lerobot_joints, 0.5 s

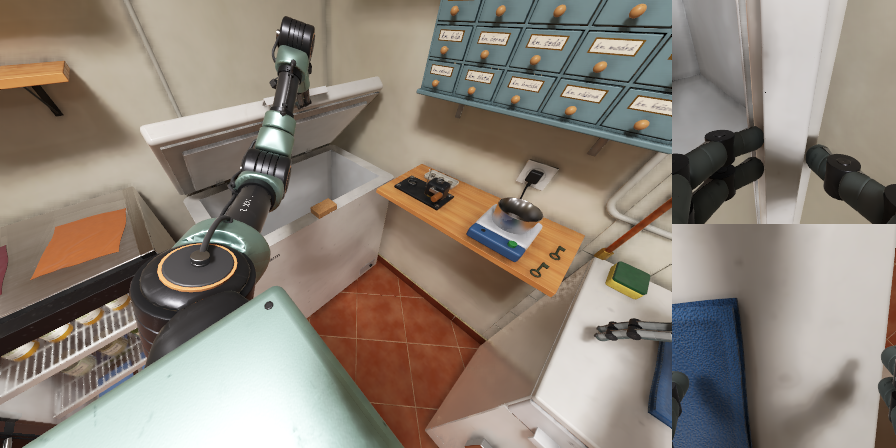R joints 57 0 58 0 -116 -90, 656 -236 922, 0 0 -100, 0 100 0, 126, tips 0 -75 146, 12 74 147, -12 74 147. L joints 69 51 63 1 -93 -140, 548 778 1206, 34 66 -66, 0 70 71, 28, tips 0 24 144, 12 -21 146, -12 -21 146. Torso joints 646. Camera 108 64 1412, 47 55 -69, 76 -65 0
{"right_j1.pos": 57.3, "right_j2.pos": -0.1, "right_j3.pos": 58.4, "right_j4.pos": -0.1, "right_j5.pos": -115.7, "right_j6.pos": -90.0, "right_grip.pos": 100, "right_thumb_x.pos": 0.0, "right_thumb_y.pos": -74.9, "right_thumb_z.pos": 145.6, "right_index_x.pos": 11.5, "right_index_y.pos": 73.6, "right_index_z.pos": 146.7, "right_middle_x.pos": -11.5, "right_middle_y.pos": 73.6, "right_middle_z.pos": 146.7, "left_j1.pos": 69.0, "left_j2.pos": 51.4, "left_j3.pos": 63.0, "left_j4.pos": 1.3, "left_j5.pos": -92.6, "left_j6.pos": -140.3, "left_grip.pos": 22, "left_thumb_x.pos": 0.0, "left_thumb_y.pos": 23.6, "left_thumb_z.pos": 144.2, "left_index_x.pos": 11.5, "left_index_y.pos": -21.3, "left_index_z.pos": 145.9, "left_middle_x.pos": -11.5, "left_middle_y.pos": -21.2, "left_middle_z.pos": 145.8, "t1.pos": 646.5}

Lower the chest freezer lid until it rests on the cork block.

{"right_j1.pos": 57.4, "right_j2.pos": -0.1, "right_j3.pos": 58.3, "right_j4.pos": -0.1, "right_j5.pos": -115.6, "right_j6.pos": -90.0, "right_grip.pos": 100, "right_thumb_x.pos": 0.0, "right_thumb_y.pos": -74.9, "right_thumb_z.pos": 145.6, "right_index_x.pos": 11.5, "right_index_y.pos": 73.6, "right_index_z.pos": 146.8, "right_middle_x.pos": -11.5, "right_middle_y.pos": 73.6, "right_middle_z.pos": 146.8, "left_j1.pos": 58.2, "left_j2.pos": 53.3, "left_j3.pos": 73.4, "left_j4.pos": 4.6, "left_j5.pos": -94.0, "left_j6.pos": -133.8, "left_grip.pos": 20, "left_thumb_x.pos": 0.0, "left_thumb_y.pos": 26.1, "left_thumb_z.pos": 145.5, "left_index_x.pos": 11.5, "left_index_y.pos": -24.6, "left_index_z.pos": 146.6, "left_middle_x.pos": -11.5, "left_middle_y.pos": -24.1, "left_middle_z.pos": 146.5, "t1.pos": 646.4}
